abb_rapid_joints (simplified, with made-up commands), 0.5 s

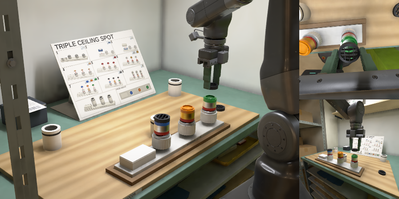R joints 14 19 97 0 63 -20, 427 -162 181, 0 0 -100, 9 -100 0, 44. Torso joints 469. Base. Camera -293 792 574, 68 -64 -36, -68 -73 1
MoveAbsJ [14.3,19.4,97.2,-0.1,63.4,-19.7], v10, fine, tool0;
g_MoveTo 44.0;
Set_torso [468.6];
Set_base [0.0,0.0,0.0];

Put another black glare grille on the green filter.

MoveAbsJ [14.1,21.5,99.3,-0.1,59.1,-19.5], v40, fine, tool0;
g_MoveTo 32.7;
Set_base [-0.2,0.0,0.0];
